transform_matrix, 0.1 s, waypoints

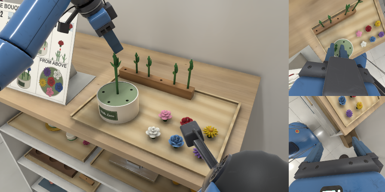R 331 -196 985, 45 19 -88, 84 -42 34, 94. L 593 186 1055, 35 -24 -91, -60 -80 -2, 19. Base. Camera 90 -211 1375, 67 40 -62, 51 -86 -1
right matrix: 0.302 0.843 0.445 0.331 0.889 -0.418 0.188 -0.196 0.345 0.339 -0.875 0.985; gripper: 0.094
left matrix: 0.723 -0.598 0.347 0.593 -0.550 -0.801 -0.236 0.186 0.419 -0.020 -0.908 1.055; gripper: 0.019
base: 0.000 0.000 0.000

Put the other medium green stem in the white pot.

right matrix: 0.302 0.843 0.445 0.332 0.889 -0.418 0.189 -0.196 0.345 0.338 -0.876 0.984
left matrix: 0.784 -0.495 0.374 0.640 -0.451 -0.869 -0.205 0.118 0.426 -0.008 -0.905 1.054; gripper: 0.024
